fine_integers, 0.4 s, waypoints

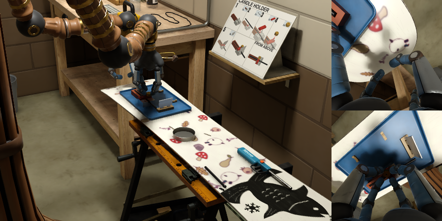R 620 89 850, 0 0 -100, -100 -3 0, 30, tips 0 -25 179, 25 0 179, 0 25 179, -25 0 178. L 655 334 815, 2 14 -99, -99 12 0, 26, tips 0 23 163, 146 0 158, 0 -23 163, -142 0 161. Base. Camera -425 -1400 1654, 54 71 -44, 80 -60 0
61950,8909,85023,22544,-21803,26,3049,0,-2491,17883,2515,-36,17877,-4,2519,17878,-2479,-44,17848,65550,33372,81457,-20109,22707,1364,2598,0,2282,16258,14590,-41,15755,-2,-2276,16313,-14209,3,16106,0,0,0

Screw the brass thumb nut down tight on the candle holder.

61983,8845,84252,25153,-18763,-30,2022,0,-1991,17883,2015,-36,17877,-4,2018,17878,-2079,-44,17848,65549,33372,81452,-20106,22712,1367,2597,0,2292,16259,14649,-39,15681,-3,-2339,16316,-14661,1,15665,11,-14,-3
